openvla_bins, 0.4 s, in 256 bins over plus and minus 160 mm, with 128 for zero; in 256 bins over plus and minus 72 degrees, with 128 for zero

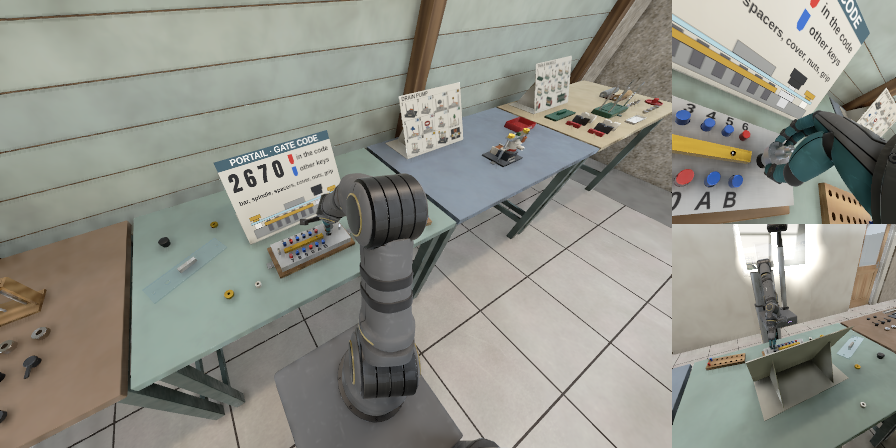R -26 8 822, 0 68 73, 1 -73 68, 28, tips 13 19 104, 20 60 105, 5 60 105. Base. Camera 689, 0 -68 -74

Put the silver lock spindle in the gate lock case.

128 133 134 128 127 129 41 128 128 128 128 128 128 128 128 128 128 128 128
